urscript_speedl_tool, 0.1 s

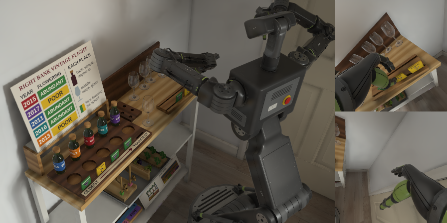R 501 925 1744, 0 100 0, -35 0 94, 96, tips 15 -12 123, 21 106 124, 4 106 125, -13 107 122, -28 104 102. L 152 1161 1613, -6 100 4, 77 7 -63, 22, tips 15 -28 125, 24 -65 125, 7 -65 125, -10 -41 66, -21 -39 60. Base. Camera 1256, 3 65 76, 100 -4 0

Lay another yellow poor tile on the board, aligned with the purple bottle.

speedl(in_tool([0.000, 0.000, 0.000, 0.00, 0.00, 0.00]), a=5) # right
rq_move(0) # right
set_thumb([0.000, 0.000, 0.000]) # right
set_index([0.000, 0.000, 0.000]) # right
set_middle([0.000, 0.000, 0.000]) # right
set_ring([0.000, 0.000, 0.000]) # right
set_little([0.000, 0.000, 0.000]) # right
speedl(in_tool([-0.011, 0.003, 0.029, 0.00, 0.00, 0.00]), a=5) # left
rq_move(197) # left
set_thumb([0.000, 0.000, 0.000]) # left
set_index([0.000, 0.000, 0.000]) # left
set_middle([0.000, 0.000, 0.000]) # left
set_ring([0.000, 0.000, 0.000]) # left
set_little([0.000, 0.000, 0.000]) # left
set_base([0.000, 0.000, 0.00])
